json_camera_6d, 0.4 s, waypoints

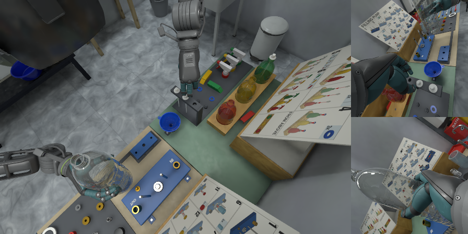R -182 159 467, 95 -31 -6, 27 89 -36, 74, tips 12 3 124, 21 92 125, 4 92 125, -12 95 122. L 40 -108 600, 9 42 90, -3 -91 42, 30, tips 15 -25 124, 24 -70 125, 6 -70 125, -10 -40 66. Base. Camera 710, -9 -41 -91
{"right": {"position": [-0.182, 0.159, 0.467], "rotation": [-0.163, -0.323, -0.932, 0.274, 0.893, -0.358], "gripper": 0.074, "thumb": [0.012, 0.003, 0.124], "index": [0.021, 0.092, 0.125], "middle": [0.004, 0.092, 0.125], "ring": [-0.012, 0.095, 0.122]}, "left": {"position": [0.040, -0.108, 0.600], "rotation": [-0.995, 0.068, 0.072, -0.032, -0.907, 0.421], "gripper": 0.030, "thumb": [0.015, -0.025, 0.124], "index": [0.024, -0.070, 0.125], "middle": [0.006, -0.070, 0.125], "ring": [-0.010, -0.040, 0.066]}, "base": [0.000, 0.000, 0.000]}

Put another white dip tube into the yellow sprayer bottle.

{"right": {"position": [-0.182, 0.159, 0.467], "rotation": [-0.170, -0.332, -0.928, 0.275, 0.888, -0.368], "gripper": 0.060, "thumb": [0.015, 0.026, 0.123], "index": [0.021, 0.078, 0.125], "middle": [0.005, 0.085, 0.125], "ring": [-0.012, 0.092, 0.122]}, "left": {"position": [0.034, -0.098, 0.615], "rotation": [-0.994, 0.081, 0.070, -0.043, -0.902, 0.430], "gripper": 0.030, "thumb": [0.015, -0.024, 0.124], "index": [0.024, -0.070, 0.125], "middle": [0.006, -0.070, 0.125], "ring": [-0.010, -0.040, 0.065]}, "base": [0.000, 0.001, 0.000]}
